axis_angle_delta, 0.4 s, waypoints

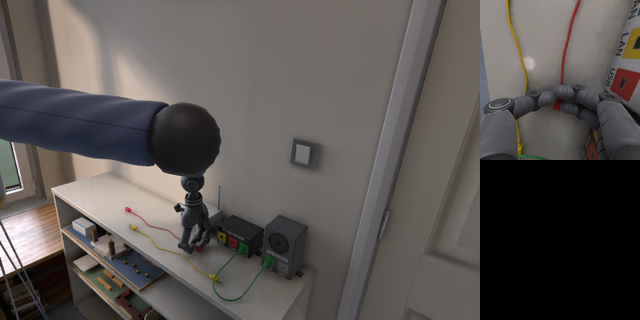R 625 -422 9, 4 -3 -100, 97 22 4, 0, tips 0 -17 158, 15 -1 153, -15 12 160. Camera 111 -1080 652, 69 64 -34, 69 -72 6

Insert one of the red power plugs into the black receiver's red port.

position: 0.0 0.0 -0.1; gripper: 0.0; thumb: 0.0 2.3 -1.4; index: 0.0 -1.0 -0.4; middle: 0.0 -2.7 -1.6
